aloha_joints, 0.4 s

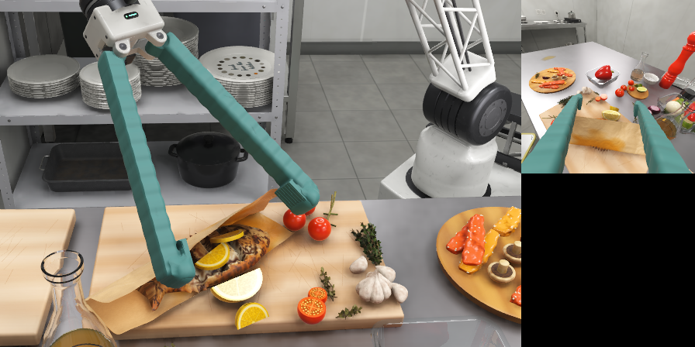R joints 15 29 82 50 84 -112, 943 84 106, 8 77 -64, 99 -11 0, 172. Torso joints 190. Camera 1387 453 573, -65 -52 -55, -64 77 4
[0.264, 0.507, 1.428, 0.871, 1.458, -1.949, 0.91, 0.190]

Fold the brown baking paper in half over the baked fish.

[0.274, 0.524, 1.467, 0.873, 1.429, -1.999, 0.91, 0.190]
